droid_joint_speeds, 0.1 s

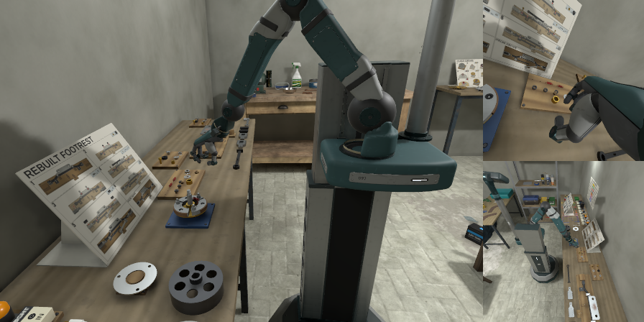R joints 108 30 121 -9 10, -82 -504 108, 10 -4 -99, -44 -90 0, 19, tips 17 23 106, 17 71 108, 6 43 74. Torso joints 699. Base. Camera 813 -230 508, -91 -14 -39, -14 99 -4

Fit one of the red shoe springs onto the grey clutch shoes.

[0.00, 0.00, 0.00, 0.00, 0.00, 0.80, 0.000, 0.000, 0.000, 0.000, 0.000, 0.000, 0.000, 0.000, 0.000, 0.000, 0.290, -0.002, -0.15]
